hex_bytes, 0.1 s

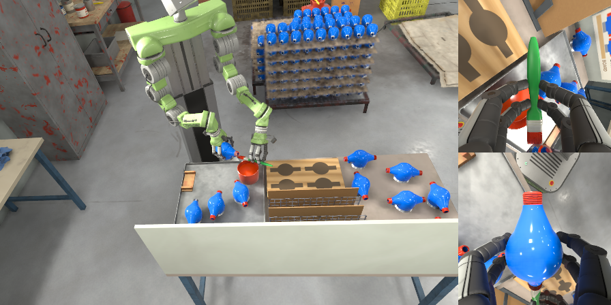R -172 1235 1173, 21 97 8, 51 -18 84, 69, tips 18 -43 146, 18 42 146, -18 42 146, -18 -43 146. L -4 1230 1075, -19 81 -56, -54 -56 -63, 12, tips 18 12 145, 18 -16 146, -18 -11 145, -18 11 145. Base. Camera 1396, -9 73 68, 99 12 0

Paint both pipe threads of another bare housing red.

80080080080080080091A800800800800800800800800800800800800802865805800800800FFF800800800800800800800800800800800800800800800
